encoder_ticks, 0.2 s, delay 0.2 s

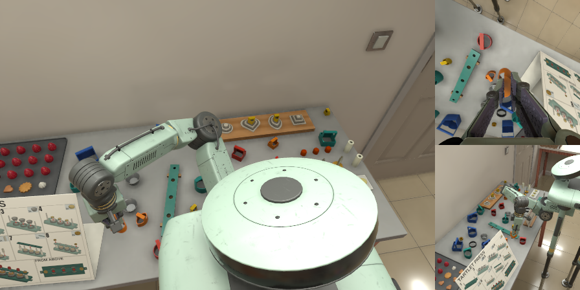R joints -5 111 -58 117 119 -108 109, 361 338 201, 10 5 -99, -38 92 1, 12. Torso joints 618. Base. Camera -55 132 969, 64 -13 -76, -18 -98 1
1986,3313,1393,3377,3397,816,3294,12,618,0,0,2048

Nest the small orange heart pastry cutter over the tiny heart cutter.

2219,3285,1440,3462,3421,839,3046,9,619,0,0,2048
